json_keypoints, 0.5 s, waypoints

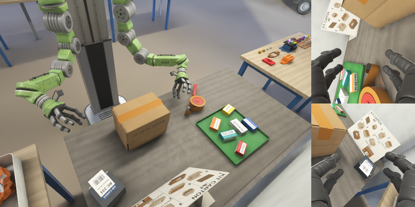R 619 -312 265, 79 51 -35, 60 -52 61, 86, tips 18 -51 146, 18 51 146, -18 51 146, -18 -51 147. L 603 323 136, 76 -53 -38, -54 -17 -83, 85, tips 18 50 147, 18 -51 147, -18 -51 146, -18 50 146. Base. Camera 1169 -294 910, -55 40 -73, 53 84 7
{"right": {"points": [524.5, -372.7, 307.3, 587.1, -284.3, 233.3, 650.8, -338.7, 297.6], "thumb": [18.2, -50.7, 146.4], "index": [18.4, 50.8, 146.4], "middle": [-18.4, 50.6, 146.4], "ring": [-18.4, -50.7, 146.5]}, "left": {"points": [512.1, 386.9, 181.7, 574.6, 314.1, 92.5, 630.9, 331.7, 179.5], "thumb": [18.5, 50.5, 146.8], "index": [18.4, -50.6, 146.7], "middle": [-18.4, -50.8, 146.4], "ring": [-18.4, 50.4, 146.3]}, "base": [0.0, 0.0, 0.000]}

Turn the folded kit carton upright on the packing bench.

{"right": {"points": [530.9, -273.1, 192.5, 615.8, -204.6, 119.9, 647.1, -218.9, 219.6], "thumb": [18.2, -51.3, 146.3], "index": [18.4, 50.8, 146.2], "middle": [-18.4, 50.8, 146.4], "ring": [-18.4, -51.0, 146.2]}, "left": {"points": [525.9, 290.8, 155.9, 614.3, 226.8, 83.3, 638.6, 231.0, 185.9], "thumb": [18.5, 50.6, 146.8], "index": [18.4, -50.9, 146.6], "middle": [-18.4, -51.1, 146.3], "ring": [-18.4, 50.7, 146.3]}, "base": [0.2, 0.1, 0.000]}
